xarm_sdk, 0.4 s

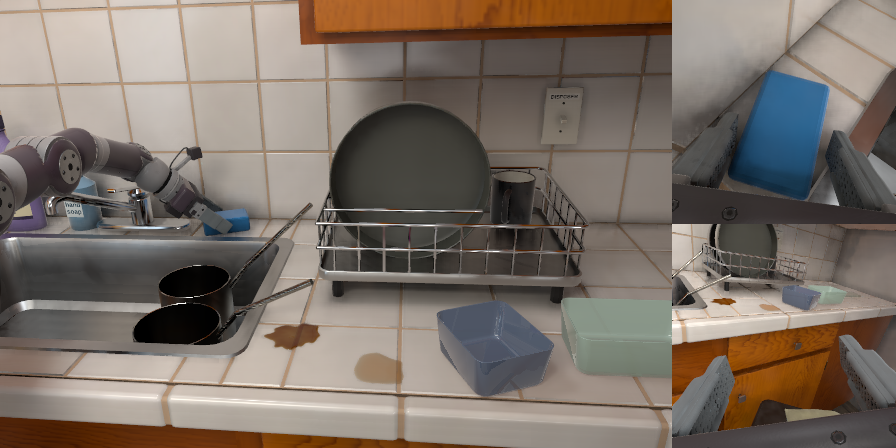R 332 -20 108, 58 81 -7, 77 -53 35, 94. L 204 866 28, 59 41 -69, 51 -86 -7, 79. Camera 613 -252 472, -12 92 -37, 99 12 -3
right.set_servo_cartesian([332.0, -19.6, 108.2, 101.4, -68.8, 133.5])
right.set_gripper_position(850)
left.set_servo_cartesian([204.0, 866.2, 28.3, -174.3, -45.7, 26.6])
left.set_gripper_position(716)

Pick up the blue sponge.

right.set_servo_cartesian([331.9, -19.4, 108.0, 101.3, -68.8, 133.6])
left.set_servo_cartesian([204.2, 865.9, 28.6, -174.2, -45.8, 26.6])
left.set_gripper_position(312)
